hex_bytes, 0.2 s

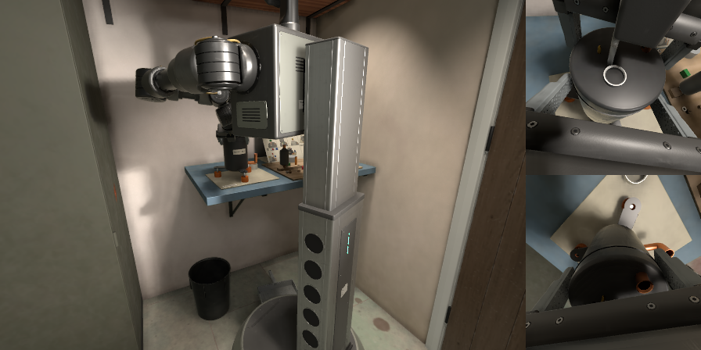R -137 175 1192, 0 100 -1, 100 0 0, 110. L -138 172 1137, 0 62 78, 100 0 0, 109. Base. Camera 356, -1 28 96, 100 3 0

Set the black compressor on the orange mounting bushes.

7FF80085C8008008001747B67FE837800800800174800800800
